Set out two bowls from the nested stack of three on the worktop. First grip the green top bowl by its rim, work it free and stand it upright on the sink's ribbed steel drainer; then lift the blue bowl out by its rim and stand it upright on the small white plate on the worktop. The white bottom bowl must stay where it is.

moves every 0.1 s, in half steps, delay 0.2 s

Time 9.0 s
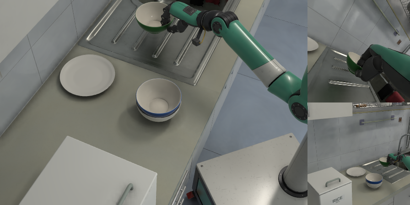C553 R521773545465586536441450563004t521546652i529569655m506571655

R500534502502502500500
R500520500
R500508500
hold
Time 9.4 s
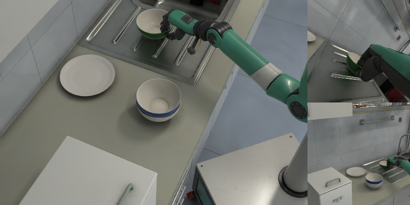C553 R521782546466586538443449564004t521545652i529569655m506571655

hold
hold
R498502500t502514496i500489496m500494498
R498500500t499500500i500499500m500500501
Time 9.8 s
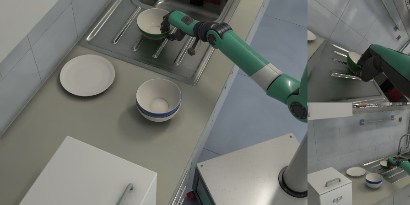C553 R521782546466586538443449564004t521546652i529569655m506570654

Rt500499500i500501500m500501500
Rt500499500i500501500m500502500
R498500498t500499499i500502499m500502499
R500496498t500498499i500502499m500503499
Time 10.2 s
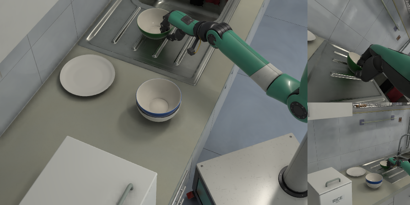C553 R521782546466586538443449564009t521543653i530572655m506572655

R502484498t500491500i500510499m500508500
R504468496t500486500i500516499m500513500
R505448490500498498500t500485501i500516500m500515500
R507434482500496498500
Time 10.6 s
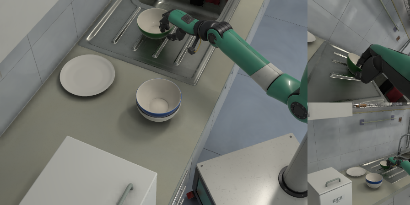C553 R521778545466586538443449564025t521535653i530581654m506580654

R511436455500488498500
R513444427498478498500
R512454411498472498500
R514464403498470496500
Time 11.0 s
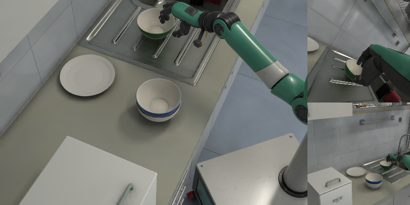C553 R524764535464587535436450558045t521525653i530591654m506590654

R514470399498468496500
R514474399496468498500
R514480397496466498500
R514484397496466496500
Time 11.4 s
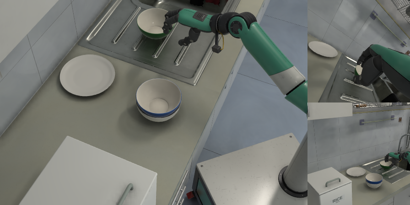C553 R527757513460588525423452542045t521525653i530591654m506591654

R514490397496466496500
R513496395496466496500
R513500395496466496500
R514502397496466496500
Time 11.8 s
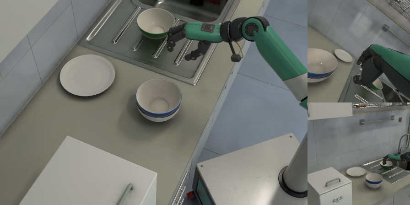C553 R531754489457589514413455522045t521525653i530591654m506591654

R512506405496470496500
R509510419496474498500
R506508443496480498500
R504506464498488498500
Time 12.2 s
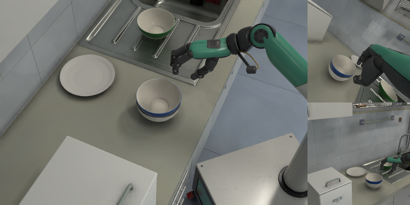C553 R534755468458591503409458503045t521525653i530591654m506591654

R501504480498494500500
R501502492
hold
hold
